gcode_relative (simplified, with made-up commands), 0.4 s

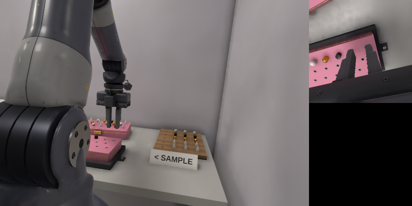R 383 188 964, 1 1 -100, 40 -92 -1, 21. Base. Camera -51 -260 1174, 83 52 -19, 54 -84 6

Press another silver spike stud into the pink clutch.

G91 G1 X54.0 Y-70.3 Z-6.9
